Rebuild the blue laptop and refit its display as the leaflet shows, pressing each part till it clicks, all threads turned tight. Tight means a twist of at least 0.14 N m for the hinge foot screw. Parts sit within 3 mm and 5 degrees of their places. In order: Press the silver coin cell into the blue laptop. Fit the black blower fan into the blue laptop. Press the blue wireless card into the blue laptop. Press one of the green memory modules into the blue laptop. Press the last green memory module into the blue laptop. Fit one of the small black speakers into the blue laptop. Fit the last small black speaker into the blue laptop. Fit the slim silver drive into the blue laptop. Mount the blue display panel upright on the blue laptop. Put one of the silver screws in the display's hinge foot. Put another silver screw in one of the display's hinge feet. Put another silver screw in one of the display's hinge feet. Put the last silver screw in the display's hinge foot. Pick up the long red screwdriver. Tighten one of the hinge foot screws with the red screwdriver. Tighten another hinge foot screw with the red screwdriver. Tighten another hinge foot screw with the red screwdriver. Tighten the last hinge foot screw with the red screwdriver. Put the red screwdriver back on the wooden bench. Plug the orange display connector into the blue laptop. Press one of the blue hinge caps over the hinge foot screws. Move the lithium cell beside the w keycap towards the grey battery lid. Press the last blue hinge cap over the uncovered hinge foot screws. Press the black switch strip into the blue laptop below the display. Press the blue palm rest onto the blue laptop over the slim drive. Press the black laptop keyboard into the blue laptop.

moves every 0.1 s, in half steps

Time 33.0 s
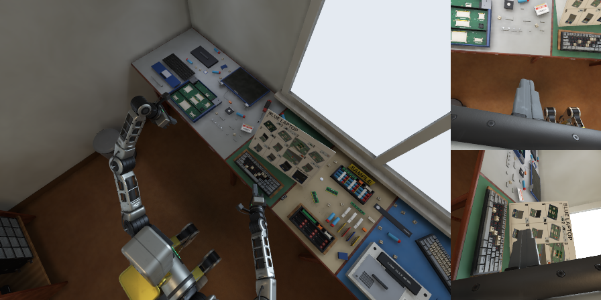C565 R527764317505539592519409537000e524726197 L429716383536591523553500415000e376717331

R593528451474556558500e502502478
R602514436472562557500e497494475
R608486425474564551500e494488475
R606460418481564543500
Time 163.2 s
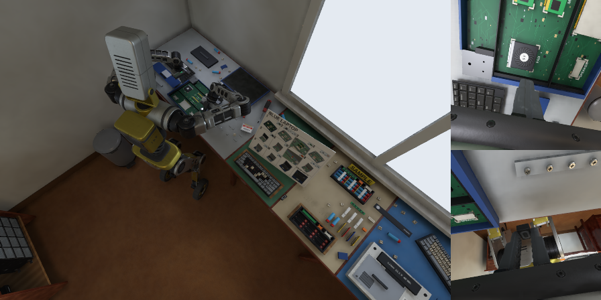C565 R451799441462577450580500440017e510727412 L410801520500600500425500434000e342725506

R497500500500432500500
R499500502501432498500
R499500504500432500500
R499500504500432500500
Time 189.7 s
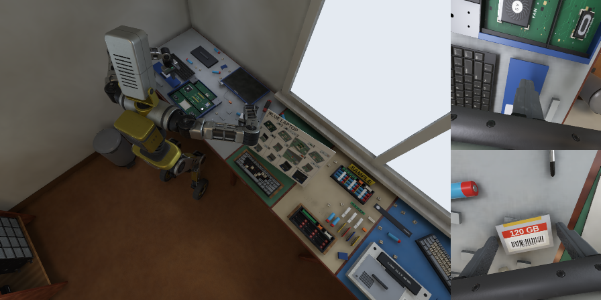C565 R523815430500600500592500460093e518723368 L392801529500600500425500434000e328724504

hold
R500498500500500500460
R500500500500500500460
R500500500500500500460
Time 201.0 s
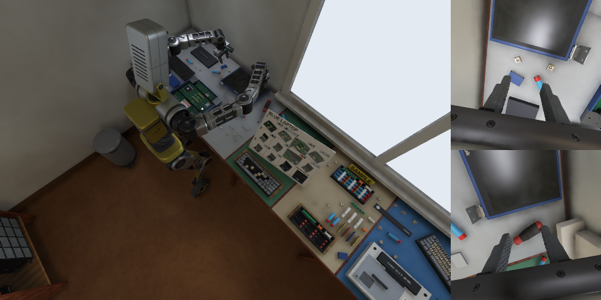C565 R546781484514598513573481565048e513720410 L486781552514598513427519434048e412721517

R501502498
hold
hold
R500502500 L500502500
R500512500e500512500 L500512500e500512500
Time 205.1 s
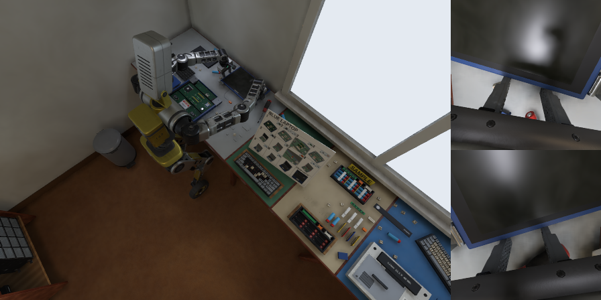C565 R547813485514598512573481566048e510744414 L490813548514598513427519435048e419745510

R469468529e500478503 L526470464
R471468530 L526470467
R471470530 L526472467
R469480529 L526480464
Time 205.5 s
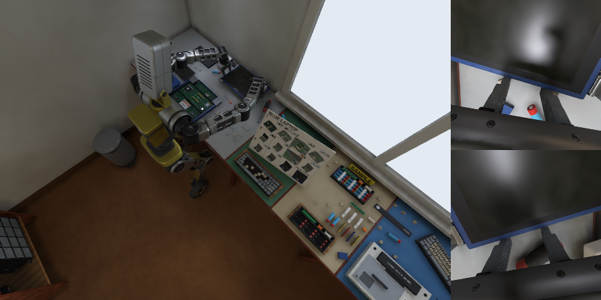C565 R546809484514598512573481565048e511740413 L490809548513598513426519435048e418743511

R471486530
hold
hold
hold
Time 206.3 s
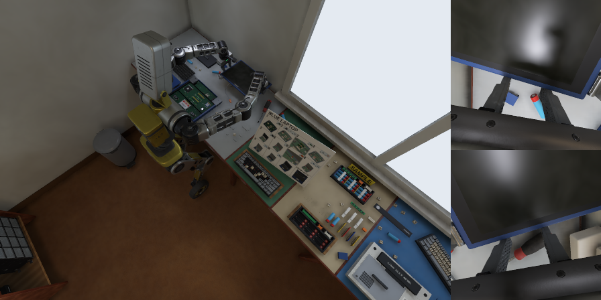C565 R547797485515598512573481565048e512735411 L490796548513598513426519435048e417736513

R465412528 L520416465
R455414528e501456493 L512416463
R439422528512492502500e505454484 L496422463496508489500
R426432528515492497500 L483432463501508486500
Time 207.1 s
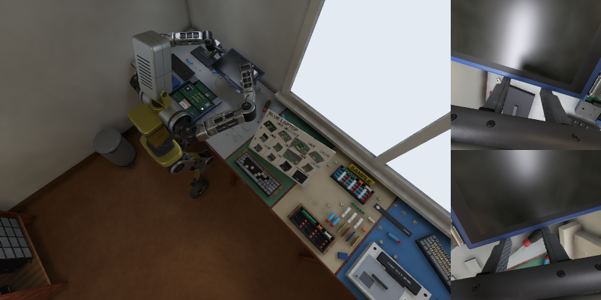C565 R529774484526594522570466563048e516721400 L472774547524594524430534437048e390723527

R393472525519492492500 L451474458503510480500e407492518
R392474524521492493500 L451476458503510480500e412498511
R392472524521490493500 L451474458506510479500e412498504
R394472523522490492500 L451474458506510479500
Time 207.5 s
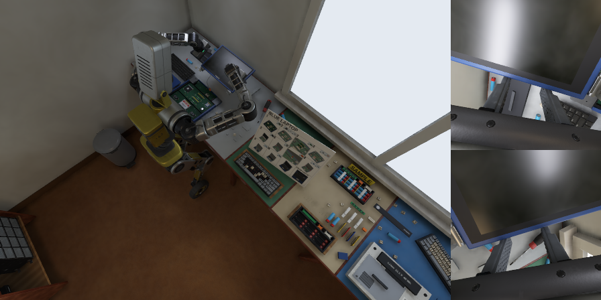C565 R515771483534590528566456560048e516716398 L458771546532590531433544440048e368722530

R392474524520492491500 L453474460506512479500
R392472524519492492500 L453474460506512479500
R392472524521490493500 L453474460507512482500
R508502499499500502500 L510502500499500502500
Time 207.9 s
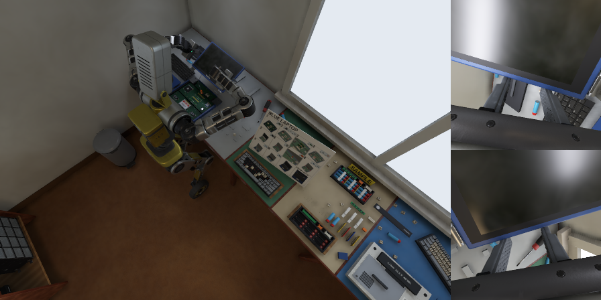C565 R499767482543583535562445556048e514713402 L442767546540583539438555445048e348724527

R540510501
L531508499
hold
hold
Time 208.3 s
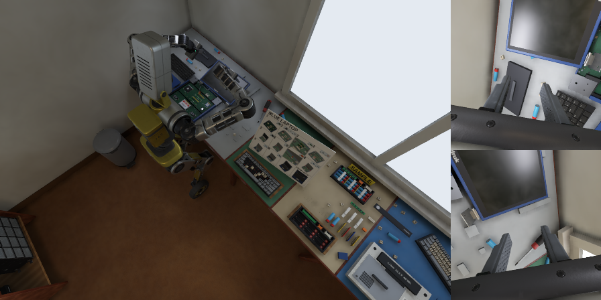C565 R504768483541585533563448558048e514714401 L447768546537585536437552443048e355724528

hold
hold
hold
hold
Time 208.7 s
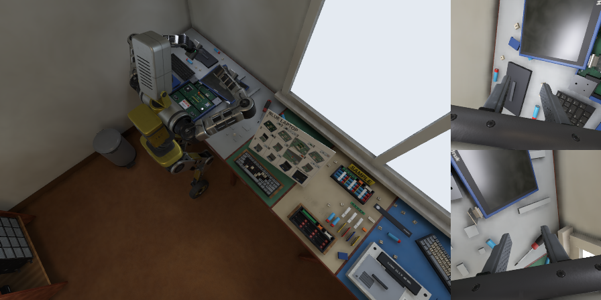C565 R504769483540585533563448558048e515714400 L447768546538585536436552443048e355724528

hold
hold
hold
hold
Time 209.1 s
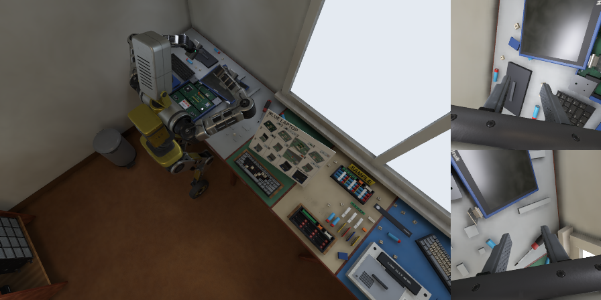C565 R504769483540585533563448558048e515714400 L447768546538585536436552443048e355724528

hold
R522514489495502506512 L524514496495502506512
R546530478492504514500 L547528492490504513500
R567546467489506520500 L570542489486506517500
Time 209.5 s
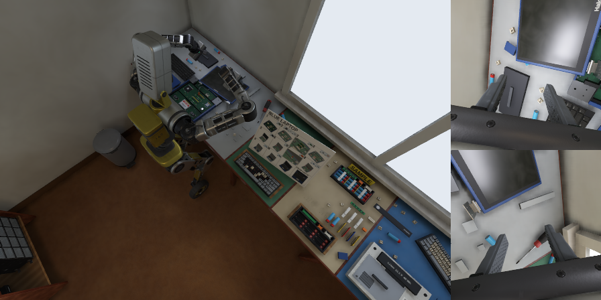C565 R509772480537588530566453558060e516716398 L452771545534588532433547442060e361724529

R575554460485506522500 L581548488484506520500
R581556457484506523500 L585552486483508522500
R582556458486506524500e510526472 L587550485484508520500e622508482
R578552460487506523500 L582548486485506522500
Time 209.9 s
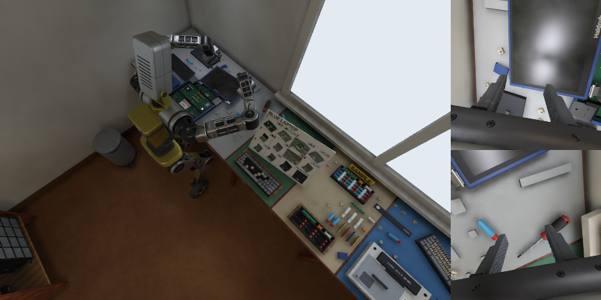C565 R526783472522596518575471559060e519723390 L470782542521596519424528441060e386725528

R573546463488506521500 L574542490487506520500
R557538471491506518500 L560536492489504514500
R540528478493504512500 L542526495493502509500
R522514489 L522512497496502505500
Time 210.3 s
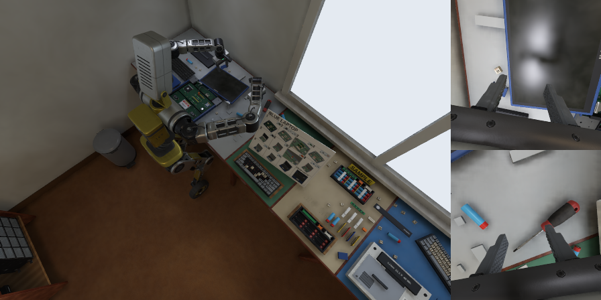C565 R539792465509599510581487558060e520729389 L484790540509599509420513442060e407730520

hold
hold
hold
B500500501
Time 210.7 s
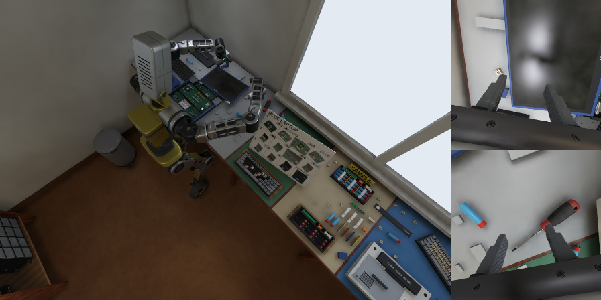C565 R539792465509599510581487558060e520729389 L484790540509599509419513442060e409730519

B497500511
B493500528
L496500502 B488500545
R496498502 B486499556
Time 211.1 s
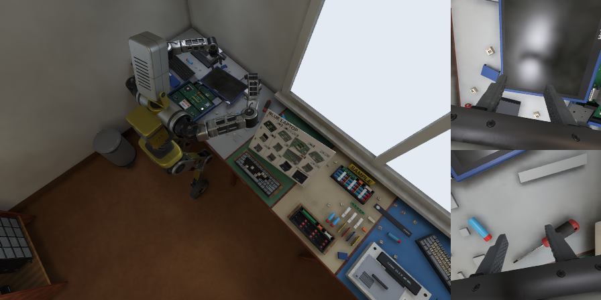C565 R531792476508599511575487565060e519729396 L468790545508599510425513435060e398730518

B485499559
R499500502 L500500500 B486499554
B489500541
R501500498 B494500523
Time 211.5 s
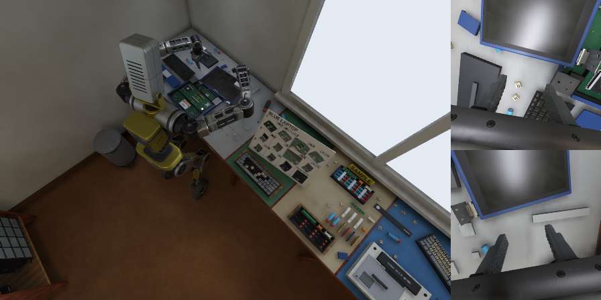C565 R515792490507599512564487575060e515729411 L444790550507599512435514425060e377730512

R504502498 L503500500
R504502498 L506500499
hold
L500500500
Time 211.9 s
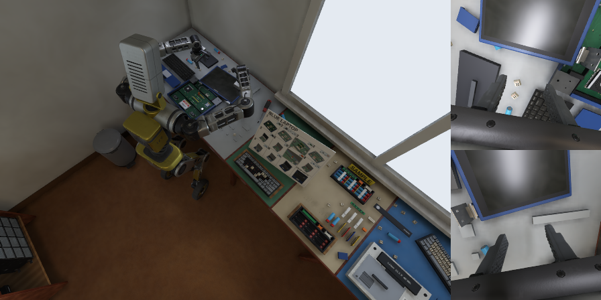C565 R516792490507599512564487575060e515729412 L444790550507599512436513425060e376730511

hold
hold
R498524503 L505514497
R496544505 L511526493
R498536503 L512532492
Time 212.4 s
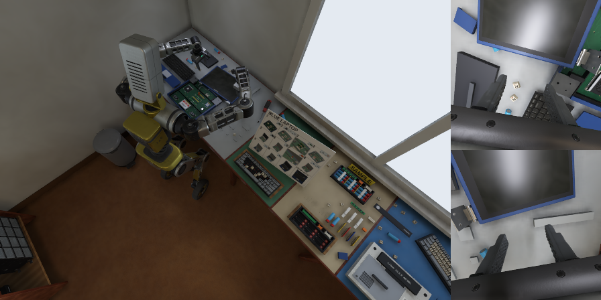C565 R515797491507599512564487575060e515731413 L445793549507599512436513425060e377732511

R499512502 L511526493
hold
L501504498
L500500500
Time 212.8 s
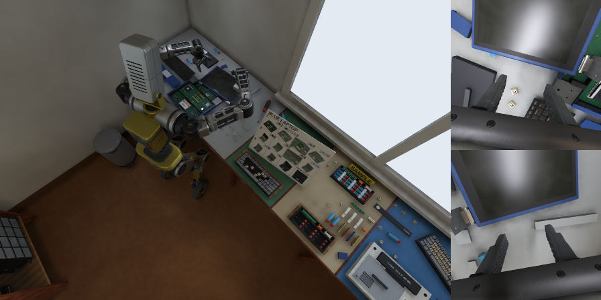C565 R515798491507599512564487575060e514732413 L446796548507599512436513425060e378734511

hold
R500504500 L501504498
R500526500497498500500 L502528497499498502500
R501550498496498499500 L505552494497498500500
R501554498 L504558495
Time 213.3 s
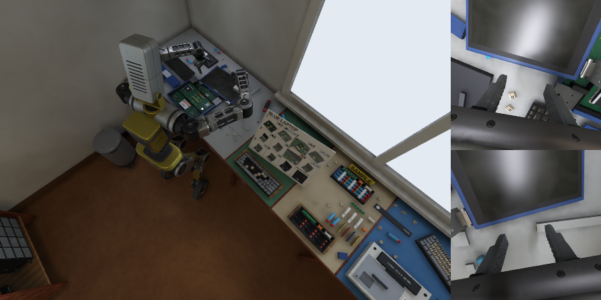C565 R515804491507599510564488576060e514735414 L447802548506599511436512424060e379737510

R500544500 L502548497
R500534500 L501540498
R499530502 L501536498
R495520506 L505522497
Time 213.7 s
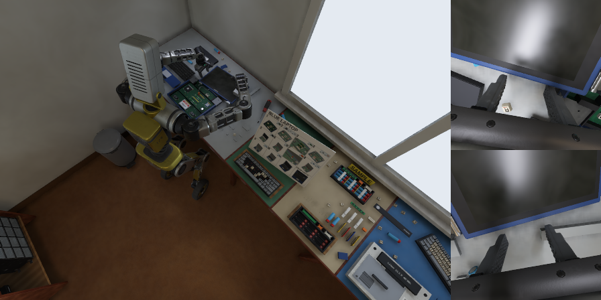C565 R515811491507599510564488576060e513739415 L447810547507599510436512424060e381742509

R490510510 L509512492
R486502512502498501500 L514504488498500499500
R483500512502496504500e495494509 L518502484495502496500
R479498517503494505500 L525500479495504493500
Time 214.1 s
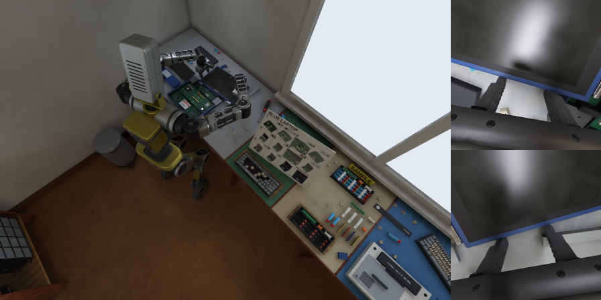C565 R514813492507599510563488576060e512739417 L448813546507599510436512424060e382743508

R471498523 L531500474495506493500
hold
R470498522505494507500 L531500471
hold
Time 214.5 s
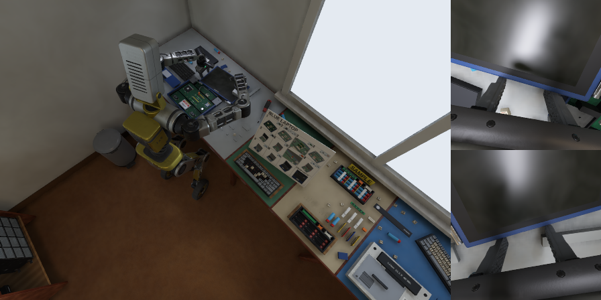C565 R514813492508599509563488577060e512739418 L448813547506599511436512424060e382743508

hold
R467488522 L532490469
R467478522 L534480471e507486498
R467468525 L534470471e506480499
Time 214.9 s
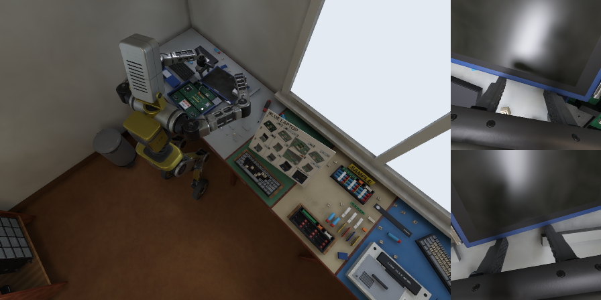C565 R514813492508599509563488577060e512738418 L448812547506599511436512424060e382742508

R466462524 L533466468
R467464522 L533468468
R467466522 L535470469
L535478469
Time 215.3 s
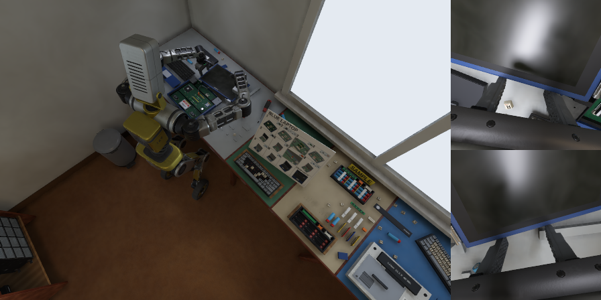C565 R514808492508599508563489577060e512736417 L448807546505599510436511424060e382739509

R466484524 L532488469
L532494469
hold
R466492524 L532496469
R466504524 L532508469
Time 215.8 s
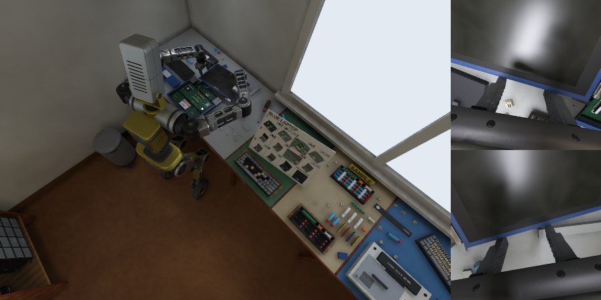C565 R514806492508599508563489577060e512736417 L448806546505599510436511424060e382739509

R466516524 L534520471
R467522525 L534524471
R467518525 L532522469
R466514524 L533516468
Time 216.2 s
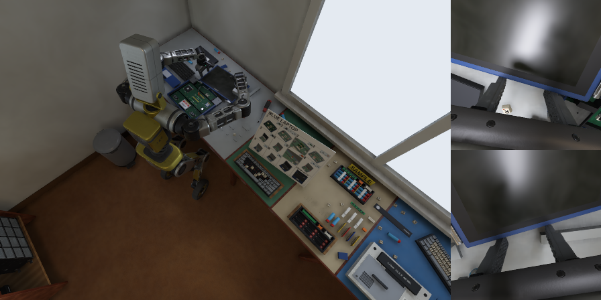C565 R514812492508599508563489577060e512739418 L448811547505599510436511424060e383742508

R467508522 L532512469
R475500516509496507500 L526504477496506492500
R483498509507498508500 L518500484498504496500
R490498503 L509500492500502500500
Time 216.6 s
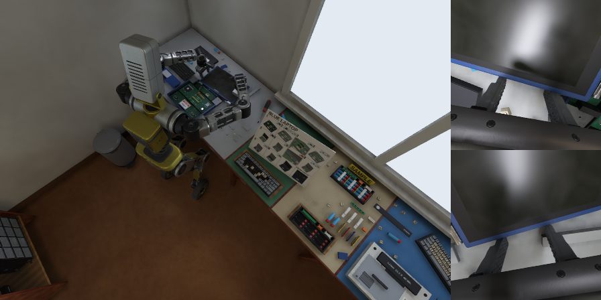C565 R514813492507599510563488576060e512740417 L448813547505599511436512424060e383742508

R497498498503500505500 L502500497500500500500
R500504497 L501498498500500500500
R500508497503500502500 L502496497
R500510500 L509498492498502499500
